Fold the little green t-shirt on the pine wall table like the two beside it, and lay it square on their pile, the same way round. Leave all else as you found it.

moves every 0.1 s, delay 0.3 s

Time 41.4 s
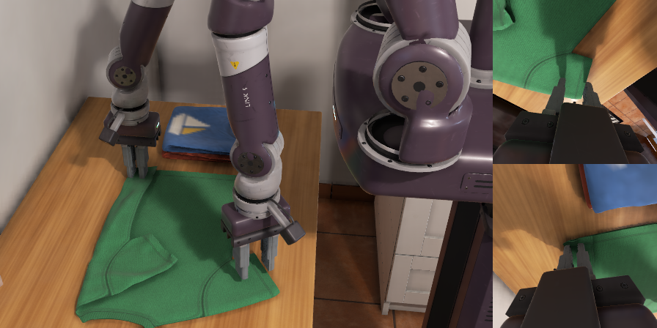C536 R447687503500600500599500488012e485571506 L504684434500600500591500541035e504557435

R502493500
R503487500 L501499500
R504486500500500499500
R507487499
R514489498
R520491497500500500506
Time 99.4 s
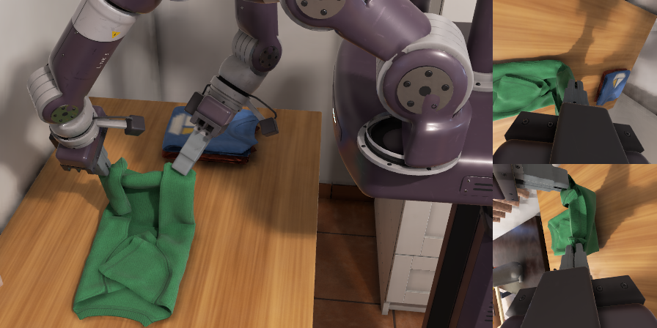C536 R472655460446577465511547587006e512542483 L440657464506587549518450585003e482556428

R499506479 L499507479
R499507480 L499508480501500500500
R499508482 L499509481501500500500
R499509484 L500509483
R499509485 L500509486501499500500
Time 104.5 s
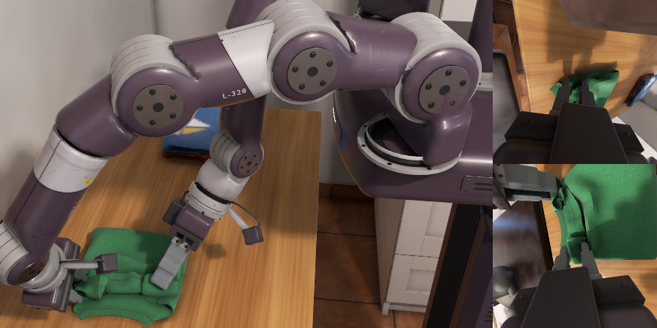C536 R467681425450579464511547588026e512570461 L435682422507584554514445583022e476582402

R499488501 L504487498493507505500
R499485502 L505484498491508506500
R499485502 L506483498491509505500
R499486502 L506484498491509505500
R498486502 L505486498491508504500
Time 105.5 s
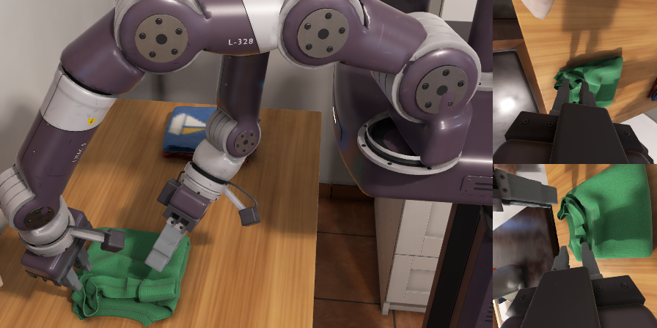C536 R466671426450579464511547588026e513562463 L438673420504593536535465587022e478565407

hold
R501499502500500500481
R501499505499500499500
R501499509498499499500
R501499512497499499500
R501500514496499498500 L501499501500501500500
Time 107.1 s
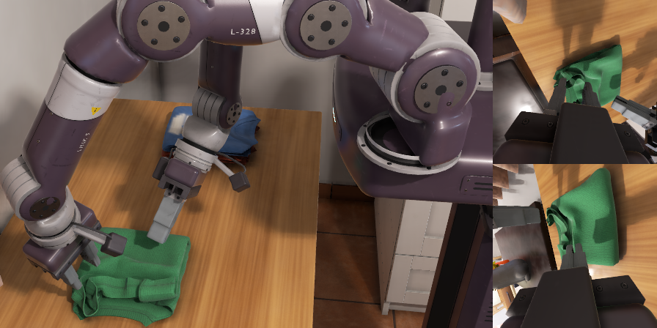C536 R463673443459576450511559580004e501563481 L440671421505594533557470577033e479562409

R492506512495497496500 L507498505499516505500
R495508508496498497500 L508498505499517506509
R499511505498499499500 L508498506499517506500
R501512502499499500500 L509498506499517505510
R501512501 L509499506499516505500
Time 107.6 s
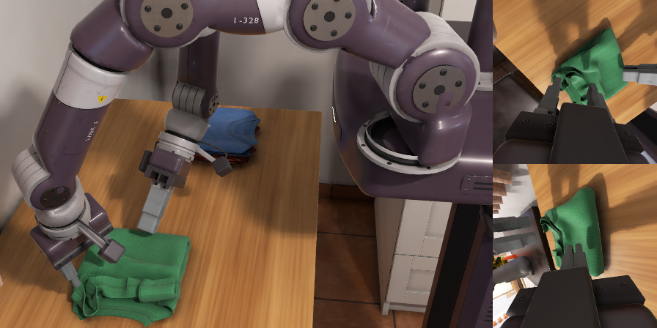C536 R458677451467574441510565575004e494569491 L443671424505595530579478557059e481559412

R501510501 L510500507499515504510
R501506501 L511501508499514504500
L511501508499514504510
L512501508499514504500
L511501508499514504504
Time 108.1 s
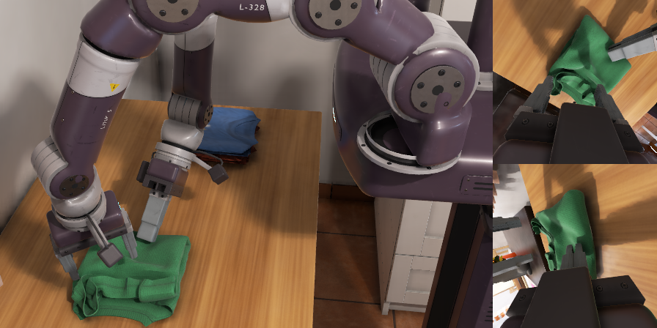C536 R458683451468573440509566575004e492575491 L447671427504596527594487531080e482557415

L510503508499514503500
L509503509499513503500
L508503509499513504500
L507504509499512503500
L504506509499509503500
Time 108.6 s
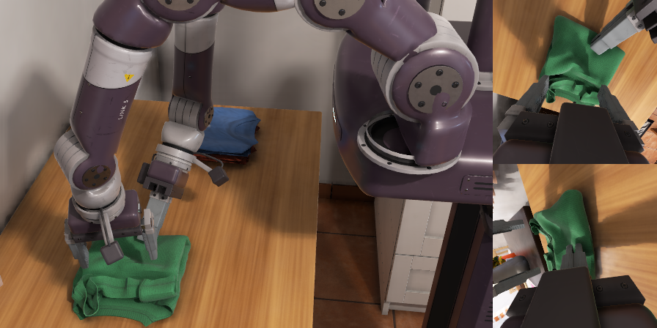C536 R457683451468573440509566575004e492575491 L453673431504597525600494505094e484556418

L503508509498505502500
R501499500 L503510508498503501500
L502511506498502501500
L502511503498501501500
L501510501
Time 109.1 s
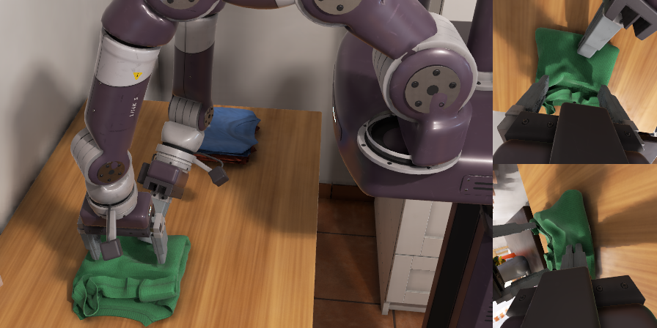C536 R457683451468573440509566575004e492574491 L455676435503598522599499489094e484558423

L501509500499500500500
L501508500
hold
hold
hold
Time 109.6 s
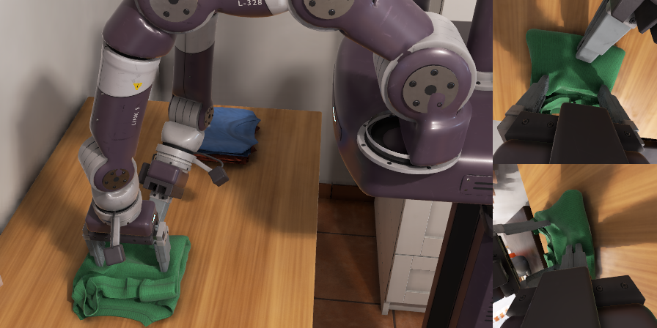C536 R458683451468573440509566575004e492574491 L455683436503598519599499487094e482563424

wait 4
R501500501
R501502501
R501503500
R501502500
hold
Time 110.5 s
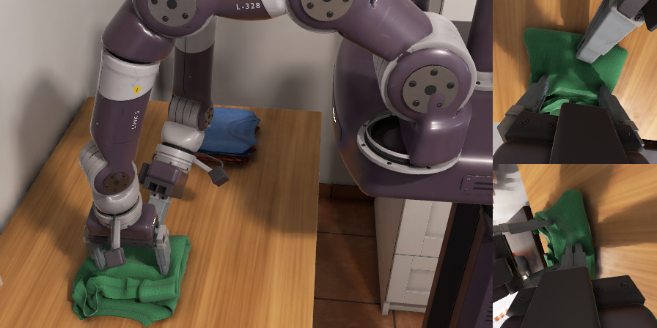C536 R457683451468573440509566575004e492575491 L455683436503598519599499487094e482563424

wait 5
R502501501
hold
hold
hold
hold
L501499500499500501500
L500500498498500501500
L500500497497500500500
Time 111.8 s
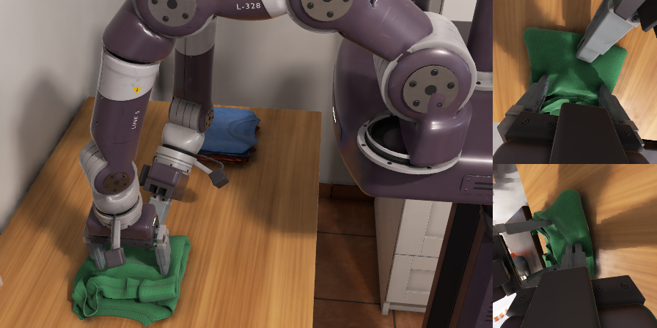C536 R458684451468573440509566575004e492576491 L455683436503598519599499487094e482563424

L500500496496500501500
L500500495496500501500
L500500494496500501500
L500500493495500501500
L500500494496500501500
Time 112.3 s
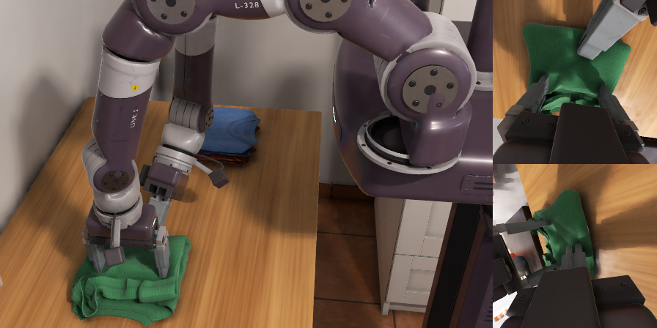C536 R458684451468573440509566575004e492576491 L455684434502599514599500487094e482563425

L501500495497500500500
L500499494497500501500
L500499494497500501500
L500499495
L500500495499500500500
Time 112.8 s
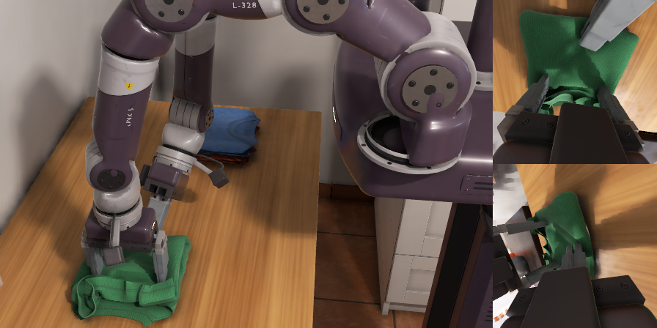C536 R458684451468573440509566575004e492576491 L455684431501600507599500487094e481562425

L500500494499500500500
L500499494498500500500
L500499494
L500499494
L500499494499500500500
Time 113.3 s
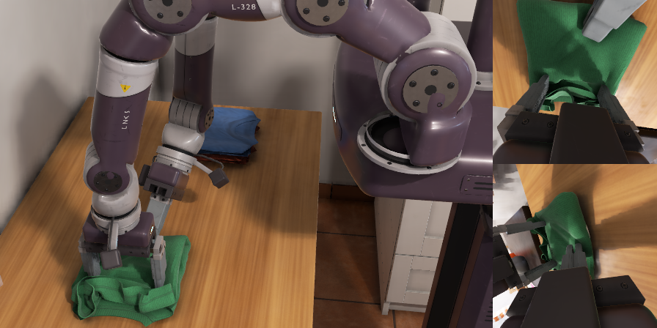C536 R458684451468573440509566575004e492576491 L454684427500600504599500487094e481563424

L500499495
L500499495499500501500
L500499495498500501500
L501499494
L501499494
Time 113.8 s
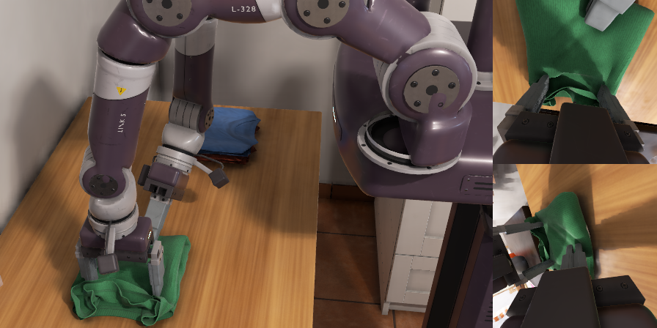C536 R458684451468573440509566575004e492576491 L454684424500600503599500487094e481563422

L500499495499500500500
L500499495
L500499495
L500499495499500500500
L500499494
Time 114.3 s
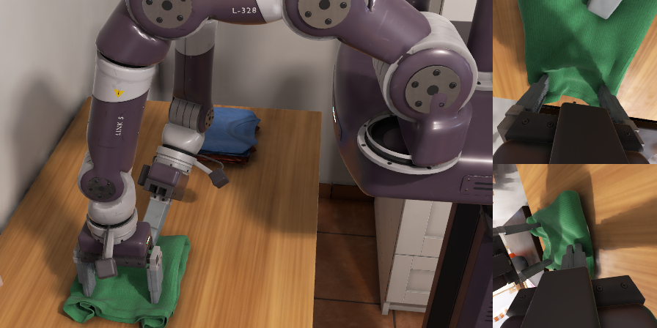C536 R458684451468573440509566575004e492576491 L453684421500600501599500487094e481563421

L500499494
L500500495
L500500495
L501499495
L501499495
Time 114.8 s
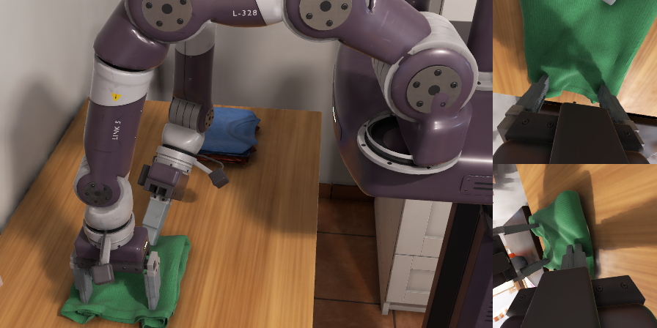C536 R458684451468573440509566575004e492576491 L453684418500600500599500487094e480563419

L500499495
L500499494
L500499494
L500499495
L500499495
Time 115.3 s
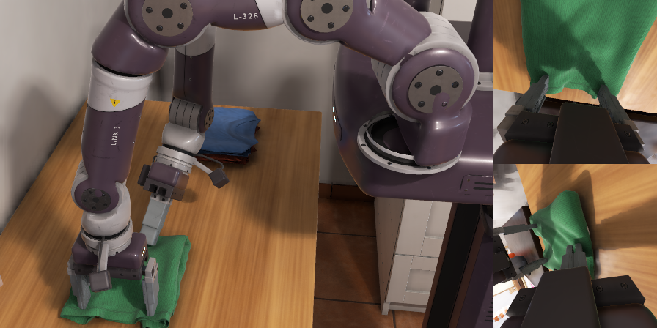C536 R458684451468573440509566575004e492576491 L452684415500600500599500487094e480563417

L500499495
L500499495
L500499495
L500499495
L501499495
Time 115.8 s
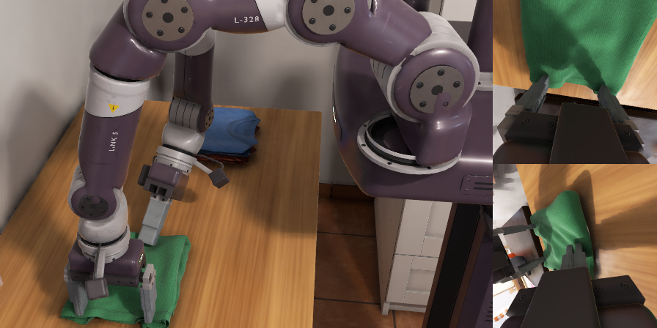C536 R458684451468573440509566575004e492576491 L452684411500600500599500487094e480563414

L501499495
L500499495
L500499497
hold
hold
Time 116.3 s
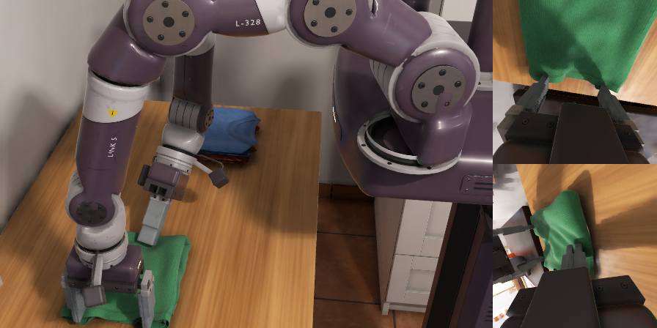C536 R458684451468573440509566575004e492576491 L452684408500600500599500487094e480563412

R501497501501501500500 L501496501500499501500
R501494501502501500500 L501493500500497502500
R501492501 L501491500499497502500
R500490501502500501500 L501491501499497502500
R500490502503501501500 L501490501500496502500
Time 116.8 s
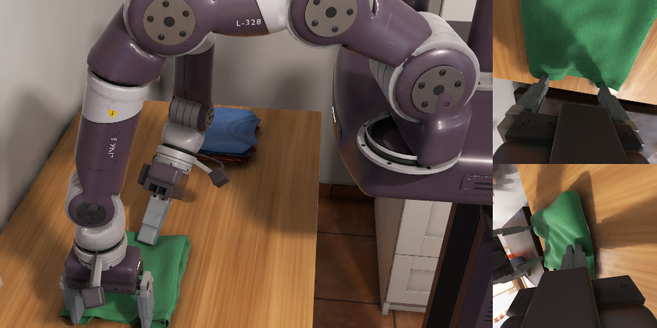C536 R458683451467574441510565575004e493574491 L452683408499600500599501489094e481562412

R500490503503501501500 L501490501500496502500
R499491503504501502500 L501490501500496503500
R498492503505500503500 L501491501500495503497
R498494505506499505500 L500492501500493504500
R497494506506499506500 L500494501501492505500
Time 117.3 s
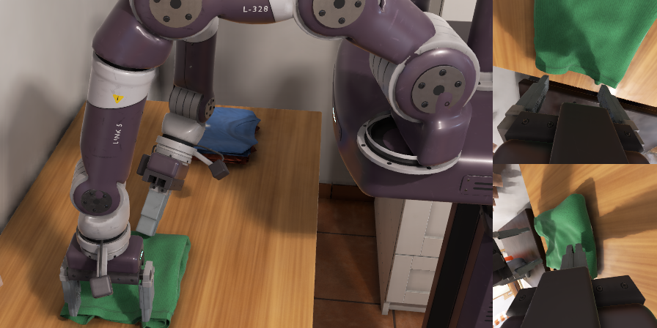C536 R457679452465576445510561579004e494568490 L452678408494600499600506496094e483557412

R496494508507499507500 L501494501501491506497
R496494509508499508500 L501494501501491507493
R495494510509499508500 L500494501501490508500
R495494511509499508500 L501495501501490507496
R494495513509499508500 L501495501502489507500
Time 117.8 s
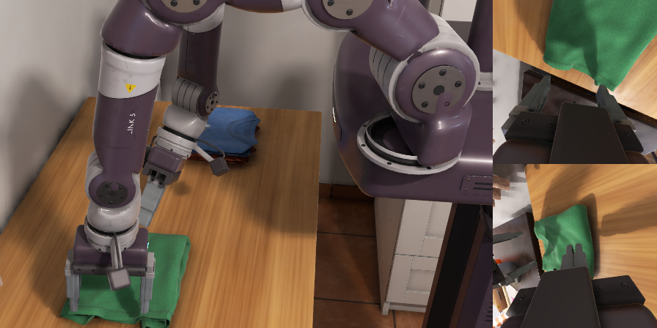C536 R455676455458578454502552586004e497564488 L451675408485599499598515511084e485554412

R493495513509500508504 L501495502502489508495
R492495513510500508500 L501495502502489508500
R492494513510499509503 L502495502502489508496
R492495512510499509500 L501496502502488508500
R491495511510499508504 L502497503502488508495
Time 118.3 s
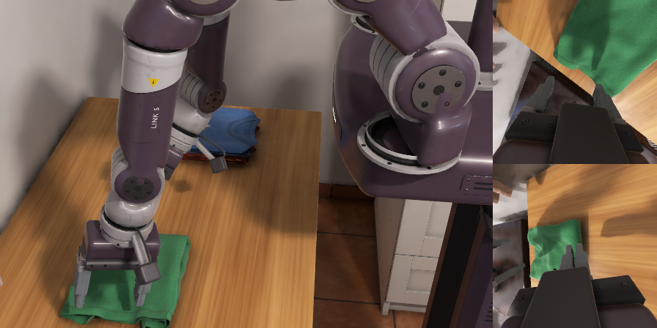C536 R451673462447578466494536593007e499562488 L451673409471596497591528531075e490552414

R491496510509500503500 L502496503502488509500
R492496508507501498503 L503497504502488509496
R493497506505501492500 L504498506505488506500
R492497506504502488503 L505499509508488504495
R491497506504502487500 L507500514509488503500
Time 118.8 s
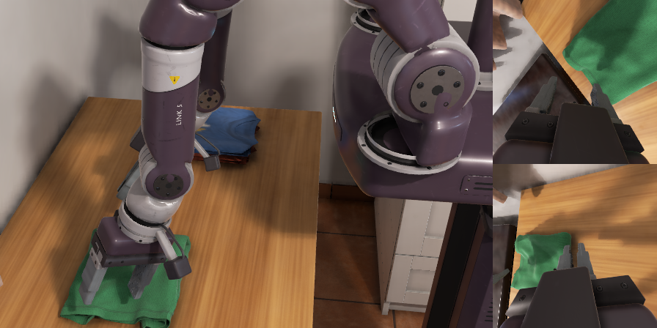C536 R447671467442579478491520597016e500560487 L452672410458590492576540552062e492552416

R492498506504502487503 L509499518510489503496
R493498506504503487500 L511499521510489503500
R494498506504503487503 L512500522510489502495
R496498506504502487500 L513500524510488502500
R498499507503502488503 L512500525510488503496
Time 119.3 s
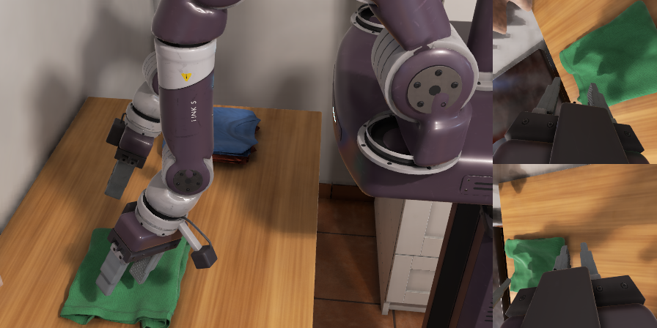C536 R442670470461591486498514599022e497558489 L455672417454589497559534573053e494552420

R499500508500502491500 L513500525509489503500
R500500508497502493503 L512500525509490502500
R500499509495501495500 L511500525509489502500
R500499510495501496500 L510500523509490502500
R501500511495501496500 L509500521507491502500
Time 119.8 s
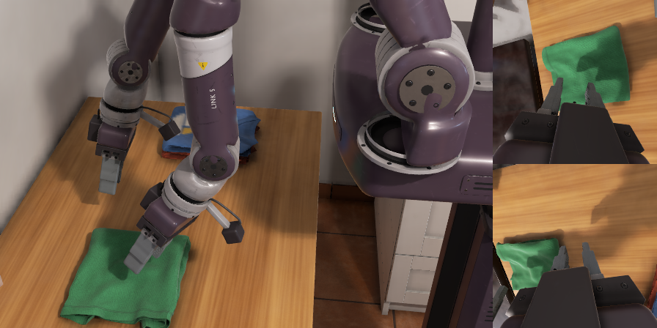C536 R441670473480597489505512599031e494560492 L462672430450587501540522589044e496553429

R502499512495501495504 L507501519505492502500
R502499513496501496500 L506501516502494502500
R502499513496501496500 L506501515499496502500
R502499513496501496500 L506502514497497501500
R502499512496501496504 L505503514497498501500
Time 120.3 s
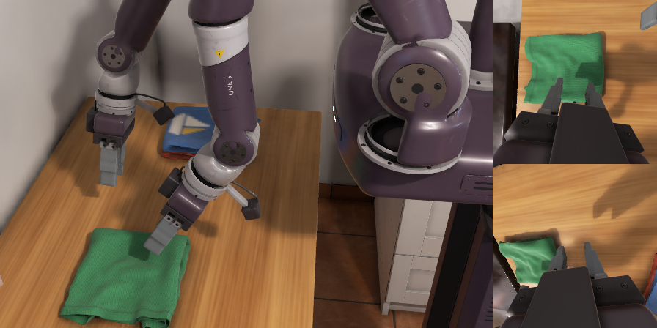C536 R441670479487597480507521597035e492561499 L466673441447584502524513596044e499555440

R503500511497501497500 L504503513497498501500
R503499511497501497500 L504502512497497501500
R502499510497501497500 L504503511497497501500
R502499510497500497503 L504503511498498501500
R502499509498500498500 L503502510498498501500
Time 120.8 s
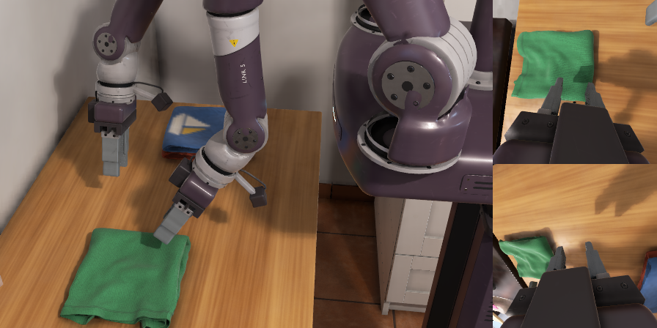C536 R442670485493596473511527596039e491562506 L468675448445583494518519597044e502558451

R502499507499501499500 L503502509498498501500
R502499504499501499500 L503503508498498501500
L503502507498498501500
L503501505
L502501505499499501500
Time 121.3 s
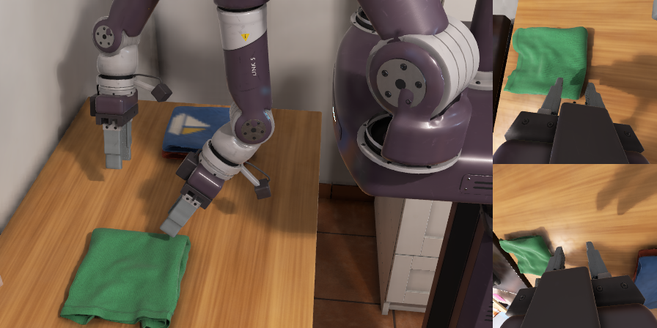C536 R442670490496595470513531594042e490563509 L470677454444582488514523596044e505561459

hold
hold
hold
hold
hold
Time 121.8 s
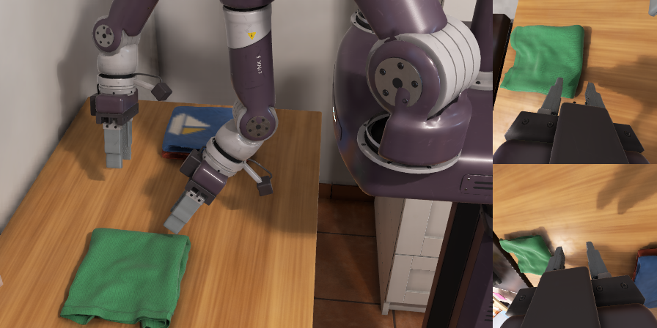C536 R442670490496595470513531594042e490563510 L470677456443581486512525596044e506562463

R501499499
hold
hold
R501499499
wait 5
L501500499501500500500
L501502498503500499500
L501503497504500499500
L501504497505500500500
L501506497505500500500
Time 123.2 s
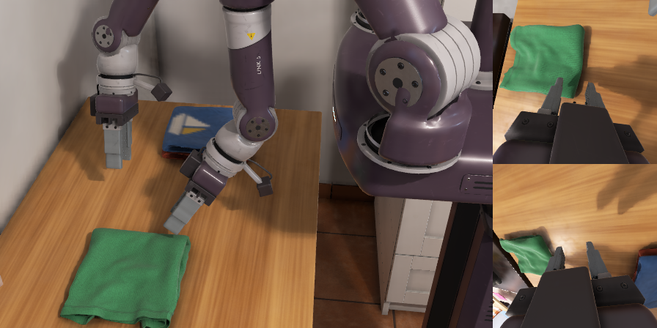C536 R442670489496595469513531594042e490563509 L470678455444582487512523597044e506562461

L501507499505501499500
L501508499504501499500
L502508499
L501507500501500500500
L501505501501500500500
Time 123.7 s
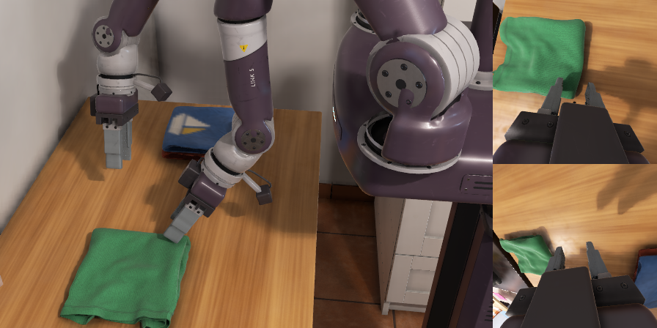C536 R442670489496595470513531594042e490563509 L470682454445583495513515598044e504565458

L501503500
hold
hold
hold
hold
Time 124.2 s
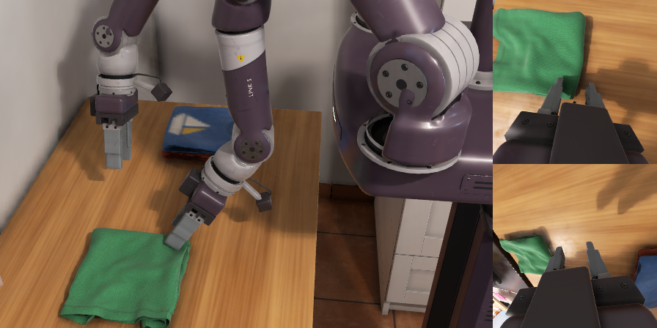C536 R442670489496595470513531594042e490563509 L470684454445583495513514598044e503567458

hold
L501500499
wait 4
L501500500
L501501500
hold
L500501499
L500501499
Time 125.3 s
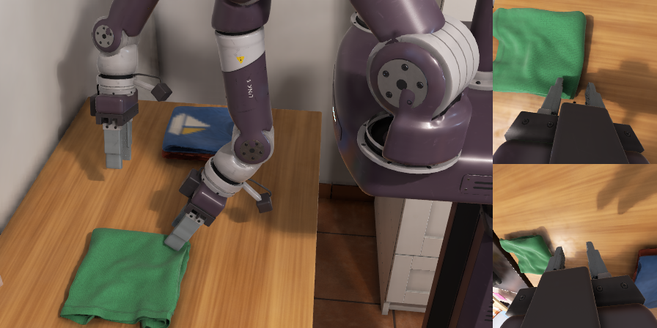C536 R442670489496595470513531594042e490563509 L470685454445583495513514598044e503568458

L501501500
L501501500
L501501500
L501501500
L501501500
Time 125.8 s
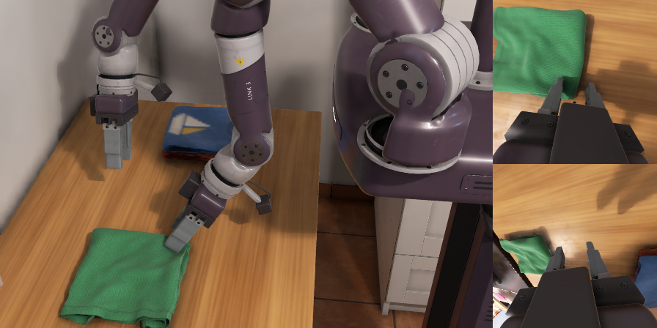C536 R442670489496595470513531594042e490563509 L470686454445583495513514598044e503569458

hold
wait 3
L501501499
hold
hold
hold
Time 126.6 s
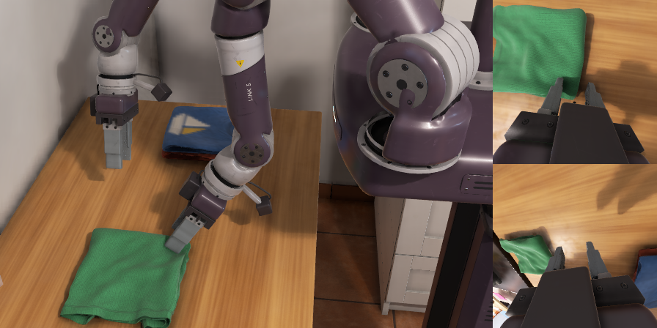C536 R442670489496595470513531594042e490563509 L470686454445583495513514598044e503569458

L500501498499500501500
L500501497498500501495
L501500497498500500500
L501500497498500500494
L500501497498500500500
L500501497497500500495
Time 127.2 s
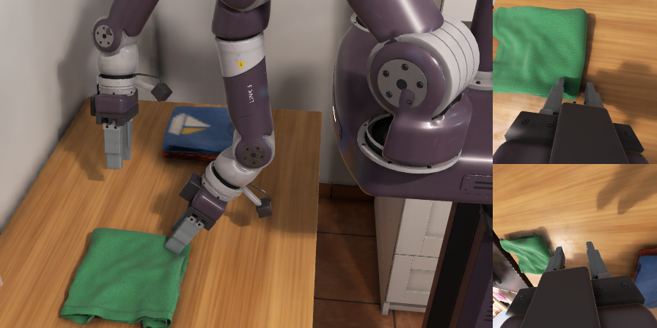C536 R442670489496595470513531594042e490563509 L470687453444583493513517598039e503570458

L500500497497500501500
R501500500 L500501497496500501490
L500501496495499500500
L501500497496499500497
L501500497497500500500
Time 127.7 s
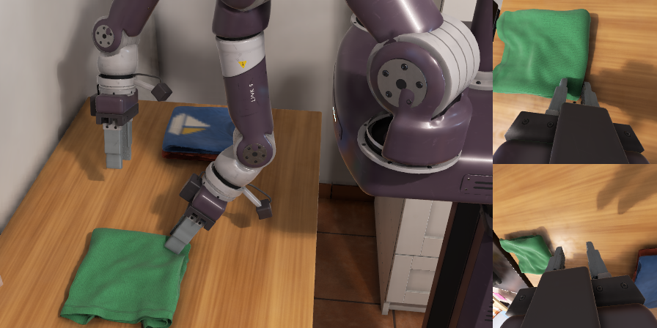C536 R442670489496595470513531594042e490563509 L470687452443581489513522597020e503571460

L500501496498500500493
L500500496
L501501497500500500494
L501501498
hold
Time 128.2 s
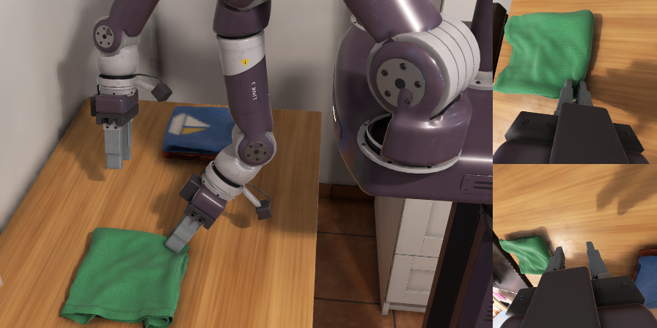C536 R442670490496595470513531594042e490564509 L470686451443581484512527596012e503571461

hold
hold
hold
hold
hold
hold
hold
L501501499
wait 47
L500501498503500500500
L500500498506500499500
R501499499 L501500498509500498500
L501500499512500498500
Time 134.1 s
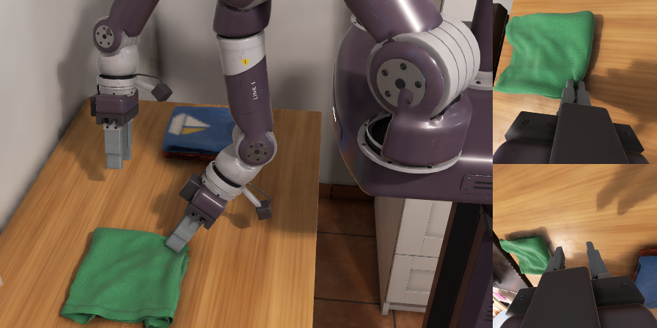C536 R442670490496595469513531594042e490564509 L470686451443581485512527596008e503571460

L501499499514500499500
R501499499 L501499499514501498500
R500499496 L501499499515501498500
R500499491501500500500 L501498499516500498500
R499500487 L501498499517500498500
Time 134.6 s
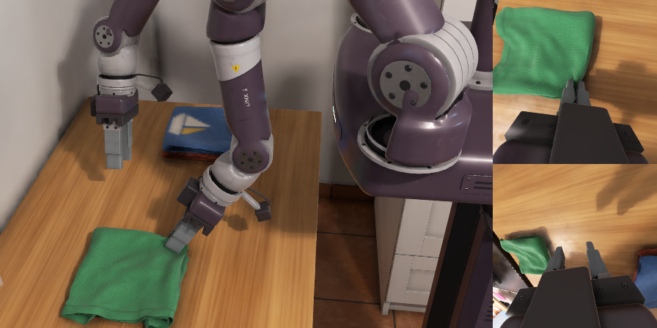C536 R442670489496595469513531594042e490563509 L470686450445583500512508599007e500568450

R499500485501499500500 L501497499516500498500
R499500483502499500500 L502497500514501498500
R499500482 L502497500513501498500
R498501481502500500500 L501497500511500498500
R498501480 L501498500508500499500
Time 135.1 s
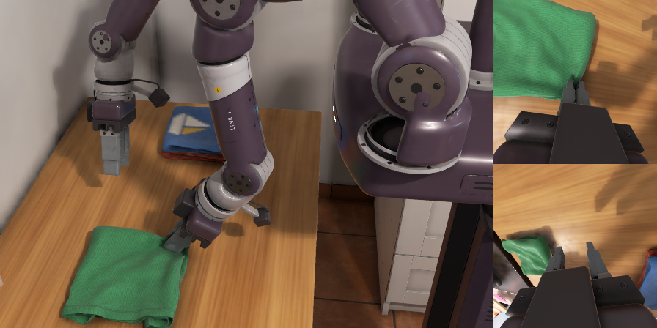C536 R442670484497596471512529595042e490564504 L469684449448582523512480597007e496568436

R498502480502500501500 L501499500505500500500
R499503481
R499503481502500500500
R499503483502500500500 L501499501
R499504484502500500500
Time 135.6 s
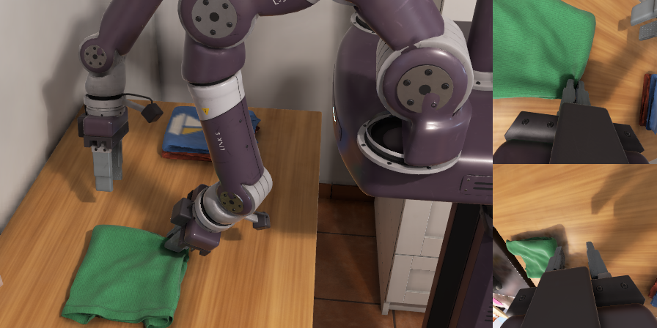C536 R440672473497597475512525596042e490568497 L469684449449579535512466593007e494570429

R499505484502500500500
R500507486502500500500
R500509488503500500500
R500510490503500500500
R500510491502500500500
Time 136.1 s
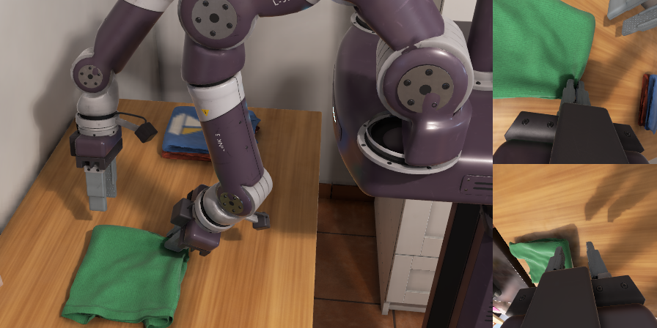C536 R439674464498598480512520597042e490573490 L470684449449579535512466593007e494570430

R500508494502500501500
R501506496
R501503497
R501500499500500500500
hold
